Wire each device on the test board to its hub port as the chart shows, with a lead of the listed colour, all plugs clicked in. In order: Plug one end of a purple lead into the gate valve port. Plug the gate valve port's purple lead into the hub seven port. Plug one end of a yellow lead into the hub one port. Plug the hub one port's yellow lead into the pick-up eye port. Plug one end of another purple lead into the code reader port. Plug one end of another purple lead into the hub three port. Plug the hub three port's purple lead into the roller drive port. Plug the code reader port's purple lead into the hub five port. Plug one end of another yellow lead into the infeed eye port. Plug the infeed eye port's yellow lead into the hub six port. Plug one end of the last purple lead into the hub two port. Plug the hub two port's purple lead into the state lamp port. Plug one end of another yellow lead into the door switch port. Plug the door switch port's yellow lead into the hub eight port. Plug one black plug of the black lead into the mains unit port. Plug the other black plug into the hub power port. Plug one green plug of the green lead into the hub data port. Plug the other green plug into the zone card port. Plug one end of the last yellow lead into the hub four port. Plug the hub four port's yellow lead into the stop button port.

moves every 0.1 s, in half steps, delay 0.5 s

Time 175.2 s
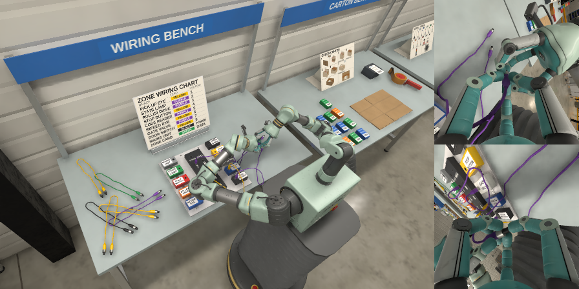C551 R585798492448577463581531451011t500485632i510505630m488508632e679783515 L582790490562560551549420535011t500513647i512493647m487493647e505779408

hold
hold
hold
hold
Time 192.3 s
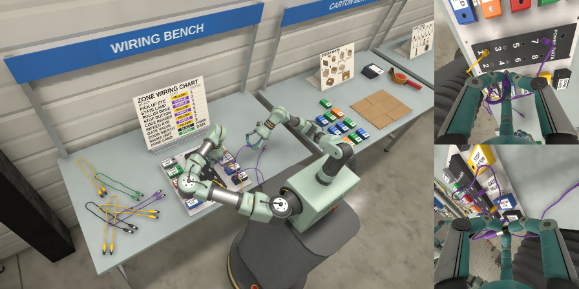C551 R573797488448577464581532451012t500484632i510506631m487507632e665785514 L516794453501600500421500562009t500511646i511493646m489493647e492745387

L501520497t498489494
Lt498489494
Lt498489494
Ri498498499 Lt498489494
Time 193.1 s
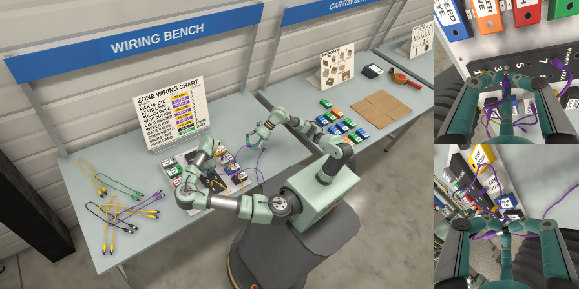C551 R573798488448577463581532451012t500484632i510506631m487507632e665785514 L512809450500600500421500562009t500511646i511493646m489493647e491753383

Ri500499500m508492493 Lt498489494
Rt500507496 Lt498489494m517509490
Lt498489494
Lt498490494
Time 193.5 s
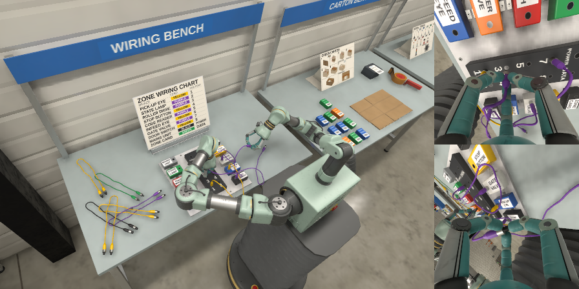C551 R573798488448577463581532451012t500484632i510506632m487507632e665785514 L512809450500600500421500562009t500511646i511493646m489493647e491753383

Lt498490495m517510490
Lt498490495
Lt498489495
R504498498 L504496500t498489494
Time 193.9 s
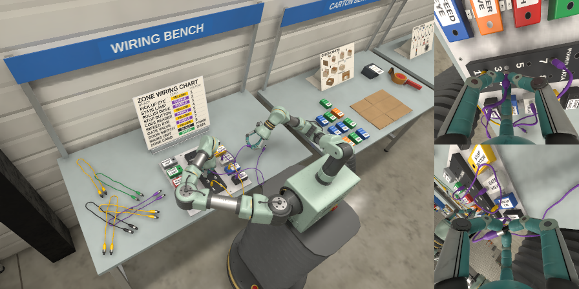C551 R573798488448577463581532451013t500484632i511506632m487507632e665785514 L512809450500600500421500562009t500511646i511493646m489493647e491753383

Lt498489494
Lt498489494
L504496500t498489495
Lt498489495
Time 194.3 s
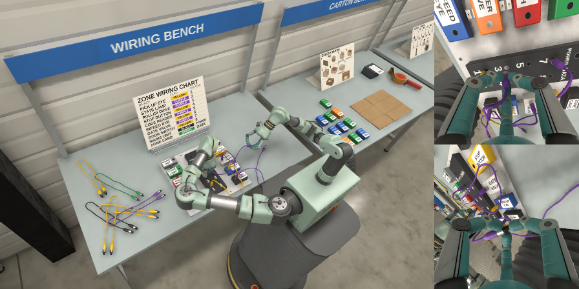C551 R573798488448577463581532451013t500484632i511506632m487507632e665785514 L512809450500600500421500562009t500511646i511493646m489493647e491753383

Lt498489494
Lt498489494
Lt498489494
Lt498489494
R502496499 Lt498489494
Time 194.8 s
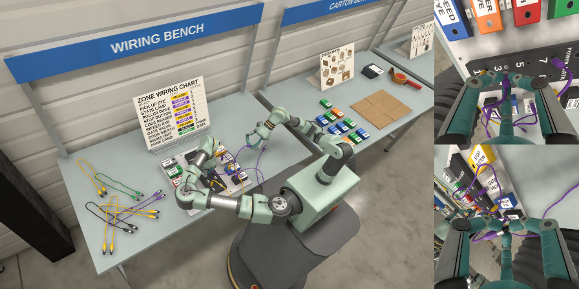C551 R573798488448577463581532451013t500484632i511506632m487507632e665786514 L512808451500600500421500562009t500511646i511493646m489493647e491753383

Lt498489494
Lt498489494
Lt498489494
L501500497t498490494
L501502497t498490494
L501508497t498489494
L502512499502500499500t498489495
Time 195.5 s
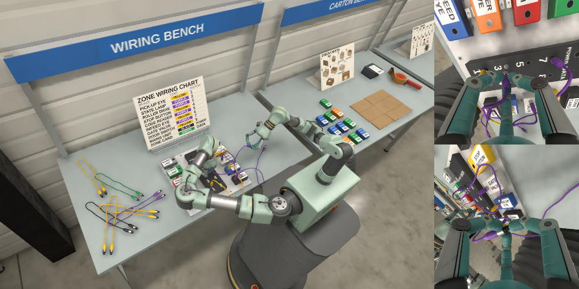C551 R573797488448577463581532451013t500484632i511506632m487507632e665785514 L512808451500600500421500562009t500511646i511493646m489493647e491753384

L500518500t498489495
L499522498501500497500t498489495
L499522498501500497500t498489494
L501524497t498489494
L502522499t498489494
L502522499t498489494
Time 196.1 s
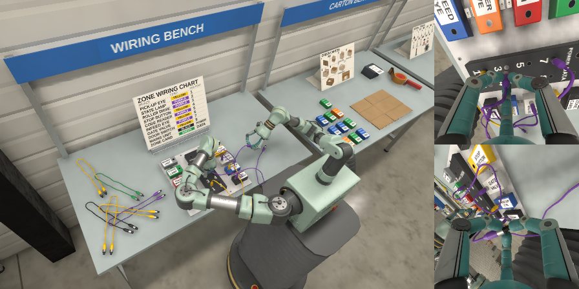C551 R573797488448577463581532451013t500484632i511506632m487507632e665785514 L512810451501600500421500562009t500511646i511493646m489493647e491754383

L502520499t498489494
Ri498499499 L502522499t498489494
L501522497t498488493i484508490m519511488
L501522497t498486493i482510489m521512487
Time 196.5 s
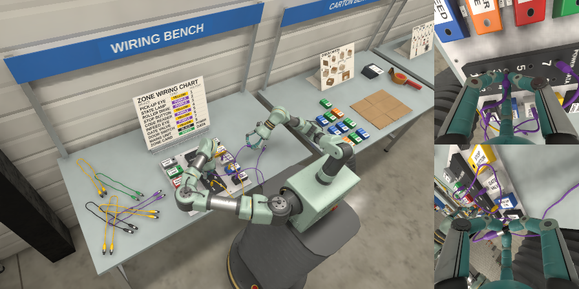C551 R573797488448577463581532451013t500484632i511506632m487507632e665785514 L512813451502600501421501562009t500511646i511493646m489493647e491756382

L503522497t498485491i480511487m522513485
Lt498485491m521512486
Lt498485491
Lt498485492
